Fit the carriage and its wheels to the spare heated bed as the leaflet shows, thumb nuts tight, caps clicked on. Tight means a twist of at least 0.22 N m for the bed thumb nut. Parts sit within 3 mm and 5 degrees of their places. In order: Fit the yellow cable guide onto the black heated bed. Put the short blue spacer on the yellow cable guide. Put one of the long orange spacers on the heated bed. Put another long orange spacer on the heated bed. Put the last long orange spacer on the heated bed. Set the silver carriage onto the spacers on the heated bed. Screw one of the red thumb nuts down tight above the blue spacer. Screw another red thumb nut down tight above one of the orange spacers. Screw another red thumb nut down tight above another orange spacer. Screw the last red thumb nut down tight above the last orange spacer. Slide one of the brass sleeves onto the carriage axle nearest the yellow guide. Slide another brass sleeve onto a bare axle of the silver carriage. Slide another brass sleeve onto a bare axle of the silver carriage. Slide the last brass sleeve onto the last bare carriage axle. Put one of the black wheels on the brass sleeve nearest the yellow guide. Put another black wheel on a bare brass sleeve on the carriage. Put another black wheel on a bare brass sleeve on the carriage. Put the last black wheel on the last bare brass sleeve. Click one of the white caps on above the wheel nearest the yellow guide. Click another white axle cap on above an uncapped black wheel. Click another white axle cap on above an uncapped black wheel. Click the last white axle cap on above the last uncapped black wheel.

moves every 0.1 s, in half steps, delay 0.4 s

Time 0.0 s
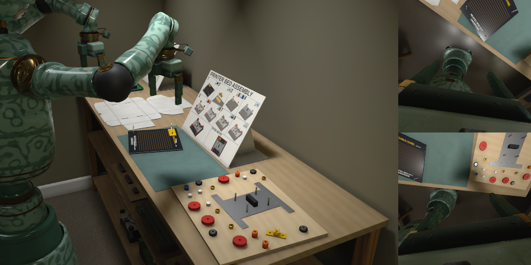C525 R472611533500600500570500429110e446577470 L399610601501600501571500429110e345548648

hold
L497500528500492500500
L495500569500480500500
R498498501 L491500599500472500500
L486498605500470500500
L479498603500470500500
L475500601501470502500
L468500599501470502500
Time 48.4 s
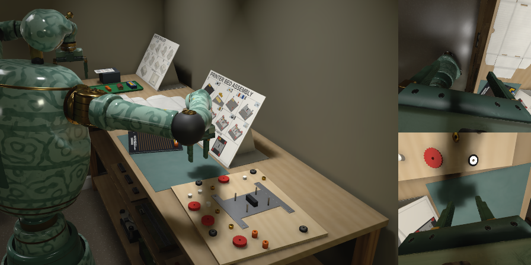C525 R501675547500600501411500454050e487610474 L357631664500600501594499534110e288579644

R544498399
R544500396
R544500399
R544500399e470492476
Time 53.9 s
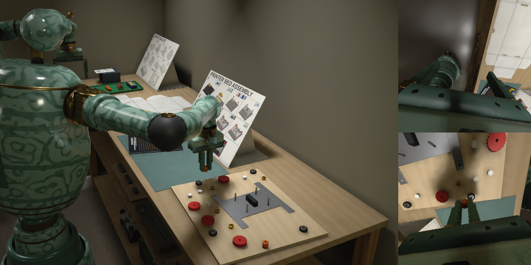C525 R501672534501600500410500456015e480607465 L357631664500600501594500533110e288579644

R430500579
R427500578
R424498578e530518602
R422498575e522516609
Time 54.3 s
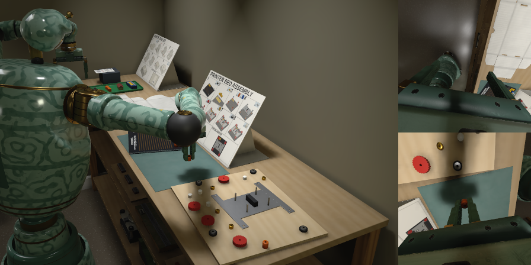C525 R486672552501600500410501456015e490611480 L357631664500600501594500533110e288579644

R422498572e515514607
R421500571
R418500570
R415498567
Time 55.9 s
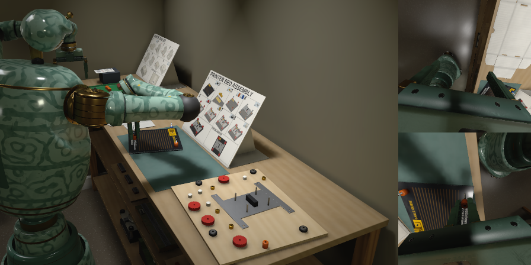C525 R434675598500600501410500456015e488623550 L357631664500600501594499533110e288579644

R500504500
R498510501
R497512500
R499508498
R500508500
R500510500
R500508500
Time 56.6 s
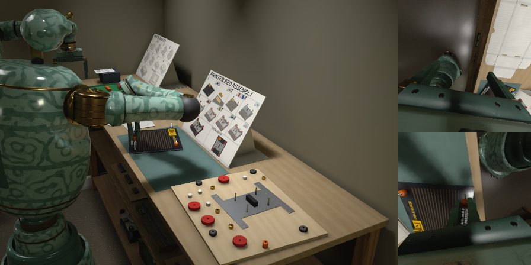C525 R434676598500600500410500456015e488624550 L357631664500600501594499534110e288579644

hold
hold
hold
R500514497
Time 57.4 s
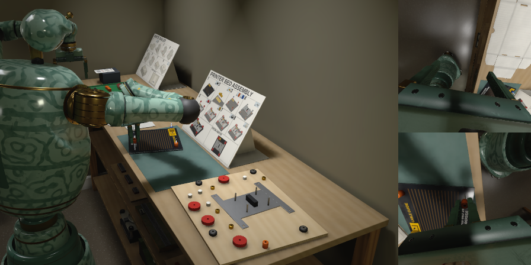C525 R434680598500600500410500456015e487626549 L357631664500600501594499533110e288579644

R500514500
hold
R500502500
hold
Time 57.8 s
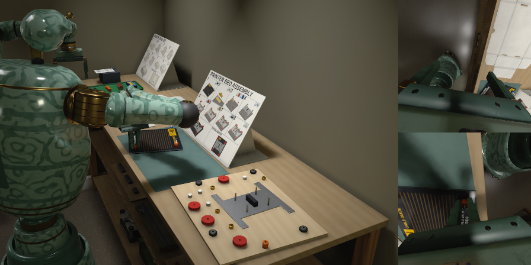C525 R434686598500600500410500456015e487629549 L357631664500600501594499533110e288579644

hold
R500502500500500500513
hold
hold
hold
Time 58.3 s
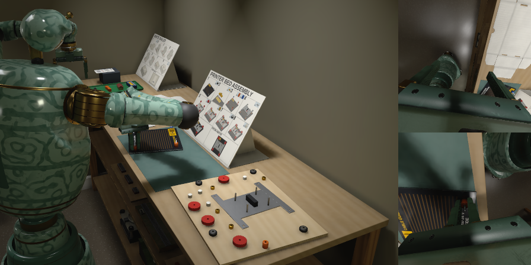C525 R434687598500600500410500456015e487629549 L357631664500600501594499533110e288579644

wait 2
R500474500
R505448496500500500510
R525440480
R549448465500502500500
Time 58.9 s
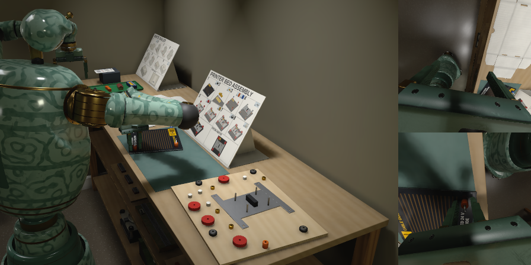C525 R434687598500600500410500456028e487630549 L357631664500600501594499533110e288579644

R570468450
R583488440498502501500
R587500433
R586502432499502498500
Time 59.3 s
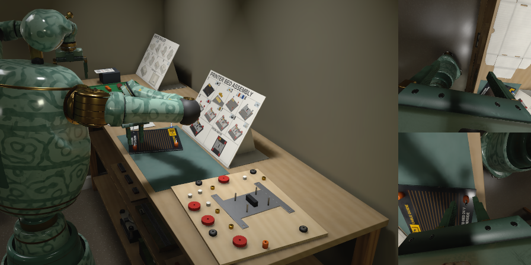C525 R438677596500600501410500456038e491623543 L357631664500600501594499533110e288579644

R582500430499502498500
R582500430
R582500427500502500500
R580500424
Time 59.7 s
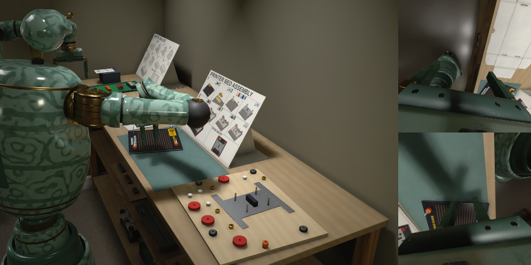C525 R455675583499600501410500457038e497619520 L357631664500600501594499533110e288579644

R577498424499502498500
R576498422499502498500
R573500419
R572500417499502498500
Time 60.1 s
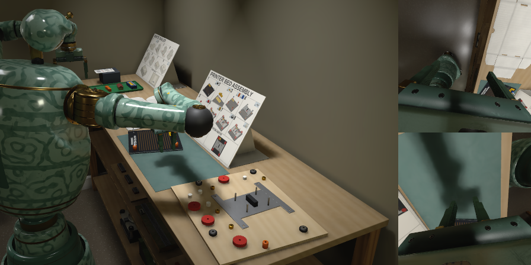C525 R473675567499600501409500458038e495615495 L357631664500600501594499533110e288579644

R569500417499504498500
R568500416
R565500412500502500500
R564498411500502500500
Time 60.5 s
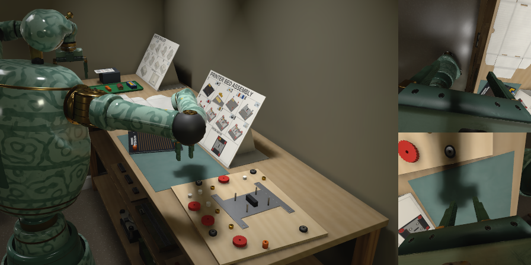C525 R490675550500600501409500459038e488610476 L357631664500600501594499533110e288579644

R561500411e463490458
R558500410499502498500e465492464
R557500409e469494469
R555498406500502500500
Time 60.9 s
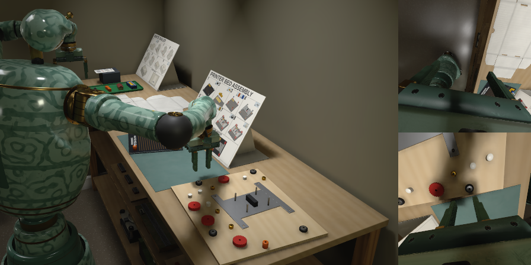C525 R505675531500600501408500461038e479606463 L357631664500600501594499533110e288579644

R552500406500504500500
R550500404
R549500402
R545500401499502498500e487498490
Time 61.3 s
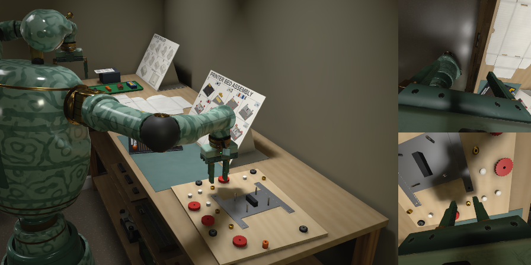C525 R517675511500600501408500462038e472604456 L357631664500600501594499533110e288579644

R544500399e493500495
R542500400e496500498
R540500397499502498500e504504502
R535500398e509508505
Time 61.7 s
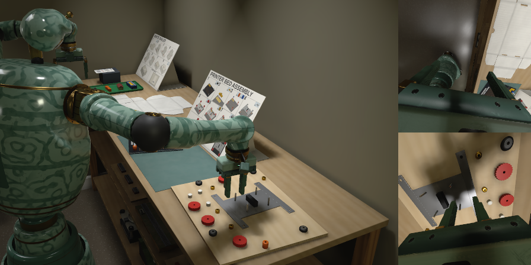C525 R527675493499600501407500463038e469602454 L357631664500600501594499533110e288579644

R534502402500502500500e515510511
R530506411
R522516435499502498500
R512526461
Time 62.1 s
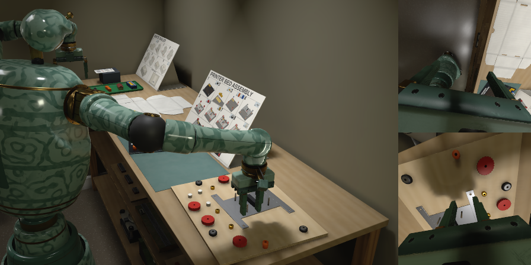C525 R537675468500600500406500465038e468603453 L357631664500600501594499533110e288579644

R506518485
R502506496
hold
hold
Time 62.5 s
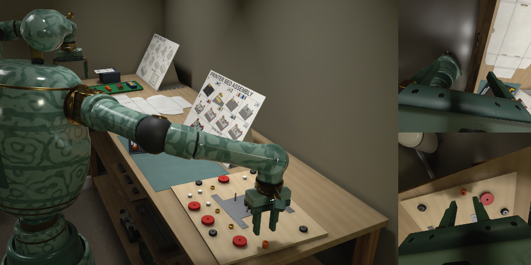C525 R542677451500600501406500466038e472606457 L357631664500600501594499533110e288579644

hold
hold
hold
hold
hold
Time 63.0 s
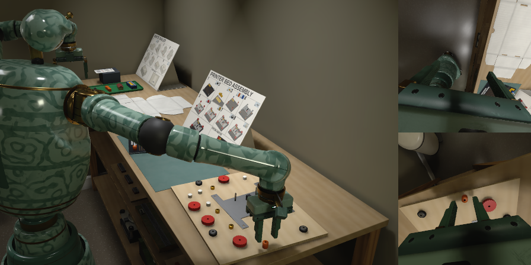C525 R543679450500600500406500466038e473607457 L357631664500600501594499533110e288579644

R497500500
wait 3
R500510500500500500490
R498520501
R500524503
R500524500
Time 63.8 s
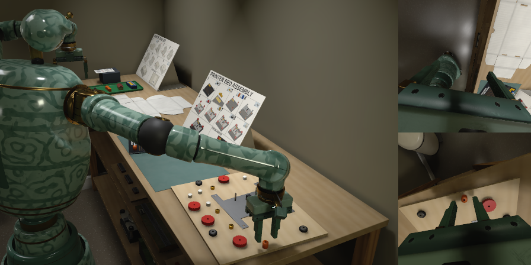C525 R542679450500600500406500466038e472606457 L357631664500600501594499533110e288579644

R500518500
R500512500
R499506498
R499502498
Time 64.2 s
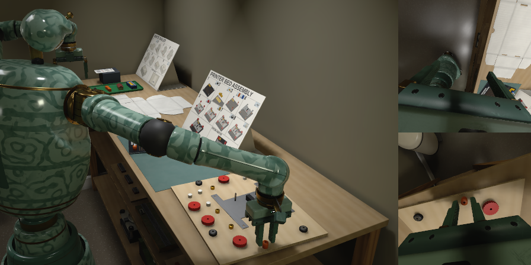C525 R542684450500600500406500466028e474608458 L357631664500600501594499533110e288579644

hold
R500500500500500500472
hold
hold
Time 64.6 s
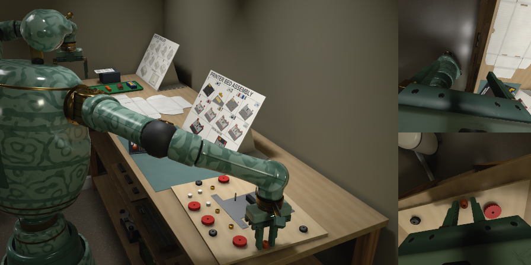C525 R542686450500600500406500466028e474609458 L357631664500600501594499533110e288579644

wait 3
R498472501
R497448505
R485436526e475472479
R471440553e467474473
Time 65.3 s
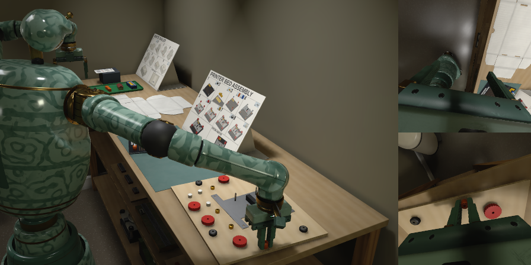C525 R542686450500600500406500466014e474609458 L357631664500600501594499533110e288579644

R459460576e468478474
R453486591e471486480
R450498596e477490485
R448500597e487496490
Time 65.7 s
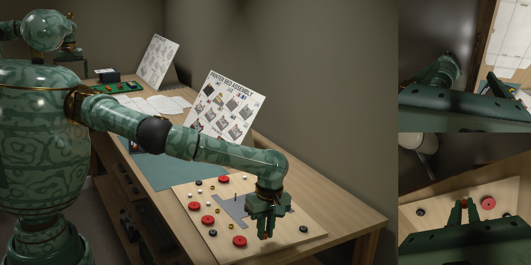C525 R540676454501600500406500466014e469603454 L357631664500600501594500533110e288579644

R448498597e493498495
R446498599e500502500
R445500597e507504505
R447500596e512504508
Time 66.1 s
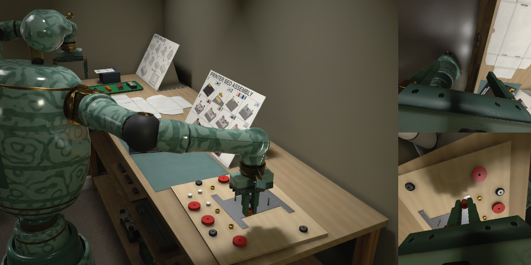C525 R531672473501600499406500466014e464601450 L357631664500600501594500534110e288579644

R445500594e519508513
R444500595e527510520
R445500597501498502500e534510526
R444500595e541514534
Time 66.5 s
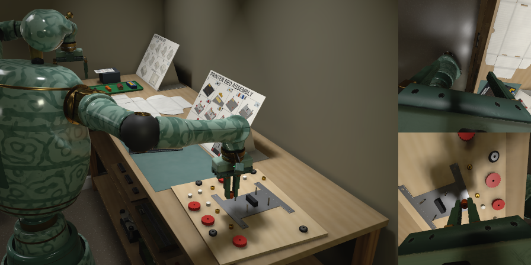C525 R520672494501600500406501466014e464601451 L357631664500600501594500533110e288580644

R444500593e543518537
R447498593500500500500e548520546
R444498593
R443500594
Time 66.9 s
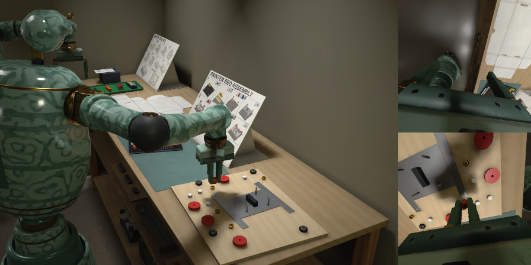C525 R508672515500600500406500465014e471603456 L357631664500600501594499533110e288580644

R444498593
R443500591
R443500591
R443500591
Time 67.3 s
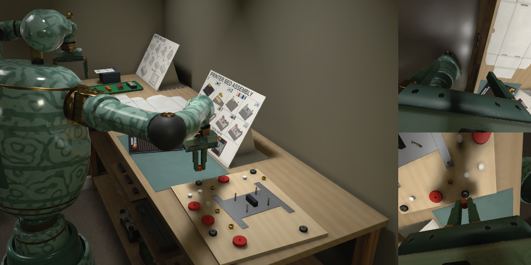C525 R496672535500600500406500465014e482608468 L357631664500600501594500533110e288580644

R443498591e535520606
R442498590
R442498590
R442500590
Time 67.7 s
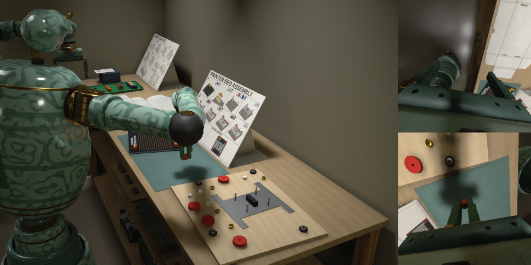C525 R484672556500600500406500465014e493614487 L357631664500600501594499533110e288580644

R440498591
R440498591
R440498588
R440498588501498502500
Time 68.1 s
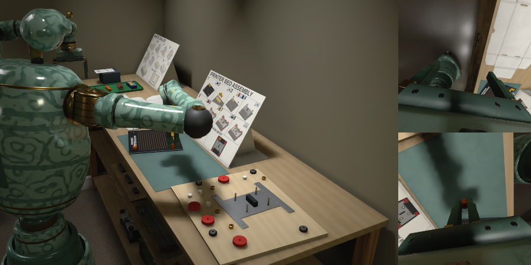C525 R471672575500600500406500465014e497618511 L357631664500600501594500533110e288579644

R439498589
R439500589
R438500588
R438498588
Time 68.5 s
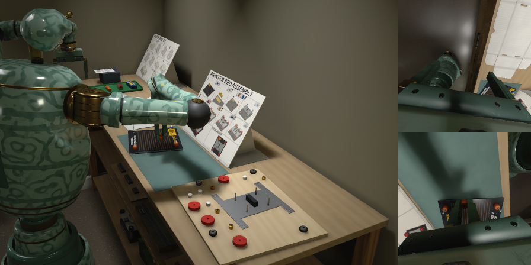C525 R458672595500600499406500465014e494620536 L357631664500600501594500533110e288579644

R438498588
R439500587
R441500582
R446502576
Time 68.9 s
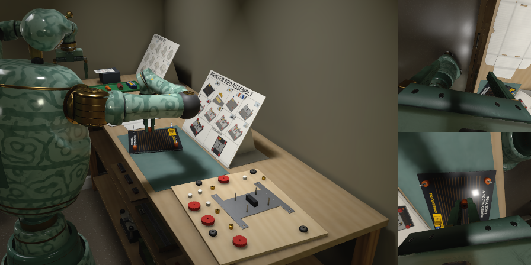C525 R444672615500600499406499465014e483621558 L357631664500600501594500533110e288579644

R459510557
R474518537
R491514518
hold
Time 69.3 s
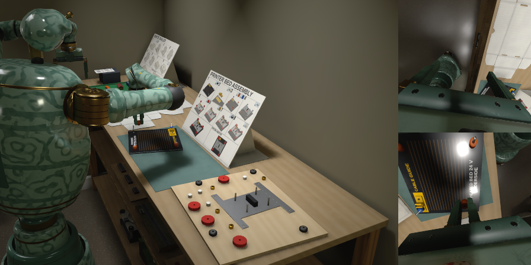C525 R431672633500600499406499465014e468619574 L357631664500600501594500533110e288579644

R502500499
hold
hold
hold
